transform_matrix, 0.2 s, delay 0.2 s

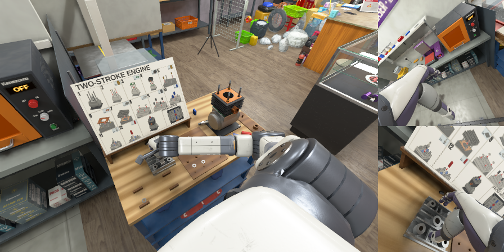R 515 -252 34, 6 -1 -100, 98 -20 6, 83, tips 15 -3 124, 24 95 125, 6 95 125, -10 40 66, -21 39 60. L 395 467 515, 0 0 -100, -100 0 0, 96, tips 15 12 123, 21 -106 124, 4 -106 125, -13 -107 122, -28 -104 102. Base. Head -44 47. Camera 108 -55 686, 49 -48 -73, -70 -72 0
right matrix: 0.199 0.978 0.059 0.515 0.980 -0.198 -0.010 -0.252 0.002 0.059 -0.998 0.034; gripper: 0.083; thumb: 0.015 -0.003 0.124; index: 0.024 0.095 0.125; middle: 0.006 0.095 0.125; ring: -0.010 0.040 0.066; little: -0.021 0.039 0.060
left matrix: -0.001 -1.000 0.000 0.395 -1.000 0.001 0.001 0.467 -0.001 0.000 -1.000 0.515; gripper: 0.096; thumb: 0.015 0.012 0.123; index: 0.021 -0.106 0.124; middle: 0.004 -0.106 0.125; ring: -0.013 -0.107 0.122; little: -0.028 -0.104 0.102
base: 0.000 0.000 0.000
head: -0.770 0.819

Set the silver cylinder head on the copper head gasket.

right matrix: 0.198 0.980 0.001 0.516 0.980 -0.198 0.004 -0.252 0.005 0.000 -1.000 0.032; gripper: 0.082; thumb: 0.015 -0.002 0.124; little: -0.021 0.039 0.059
left matrix: -0.001 -1.000 0.000 0.394 -1.000 0.001 0.000 0.467 0.000 0.000 -1.000 0.515
